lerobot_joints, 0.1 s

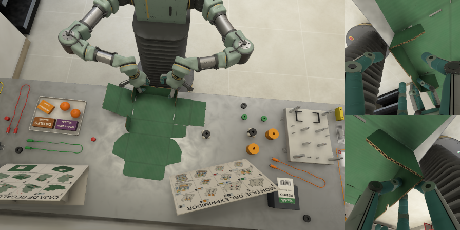R joints 94 32 -96 111 118 -86 -75, 459 -68 57, 2 22 -98, -100 3 -1, 0, tips 0 -8 145, 6 5 145, -5 5 145. L joints 96 33 -90 107 128 -96 -77, 471 80 109, 0 -21 -98, 100 0 0, 86, tips 0 51 147, 44 -26 146, -44 -25 147. Torso joints 330. Base. Camera 952 102 1149, -30 0 -95, -7 100 2
{"right_j1.pos": 93.8, "right_j2.pos": 31.9, "right_j3.pos": -96.1, "right_j4.pos": 110.5, "right_j5.pos": 118.2, "right_j6.pos": -86.3, "right_j7.pos": -75.3, "right_grip.pos": 0, "right_thumb_x.pos": 0.0, "right_thumb_y.pos": -7.7, "right_thumb_z.pos": 145.2, "right_index_x.pos": 5.9, "right_index_y.pos": 5.4, "right_index_z.pos": 144.6, "right_middle_x.pos": -4.7, "right_middle_y.pos": 5.4, "right_middle_z.pos": 145.3, "left_j1.pos": 96.3, "left_j2.pos": 32.7, "left_j3.pos": -89.8, "left_j4.pos": 106.8, "left_j5.pos": 128.3, "left_j6.pos": -96.2, "left_j7.pos": -77.1, "left_grip.pos": 60, "left_thumb_x.pos": 0.0, "left_thumb_y.pos": 51.0, "left_thumb_z.pos": 146.7, "left_index_x.pos": 44.4, "left_index_y.pos": -25.6, "left_index_z.pos": 146.3, "left_middle_x.pos": -43.8, "left_middle_y.pos": -25.2, "left_middle_z.pos": 146.5, "t1.pos": 330.2, "forward.pos": 0.0, "left.pos": 0.0, "turn_left.pos": 0.0}

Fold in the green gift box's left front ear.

{"right_j1.pos": 93.3, "right_j2.pos": 31.8, "right_j3.pos": -96.3, "right_j4.pos": 110.2, "right_j5.pos": 118.0, "right_j6.pos": -86.3, "right_j7.pos": -75.6, "right_grip.pos": 12, "right_thumb_x.pos": 0.0, "right_thumb_y.pos": 11.2, "right_thumb_z.pos": 134.1, "right_index_x.pos": -15.7, "right_index_y.pos": -9.0, "right_index_z.pos": 127.5, "right_middle_x.pos": 17.7, "right_middle_y.pos": -10.2, "right_middle_z.pos": 126.3, "left_j1.pos": 96.3, "left_j2.pos": 32.6, "left_j3.pos": -89.8, "left_j4.pos": 106.7, "left_j5.pos": 128.3, "left_j6.pos": -96.2, "left_j7.pos": -77.2, "left_grip.pos": 61, "left_thumb_x.pos": 0.0, "left_thumb_y.pos": 50.6, "left_thumb_z.pos": 147.0, "left_index_x.pos": 44.6, "left_index_y.pos": -25.9, "left_index_z.pos": 146.1, "left_middle_x.pos": -44.5, "left_middle_y.pos": -25.4, "left_middle_z.pos": 146.3, "t1.pos": 330.0, "forward.pos": 0.0, "left.pos": 0.0, "turn_left.pos": 0.0}
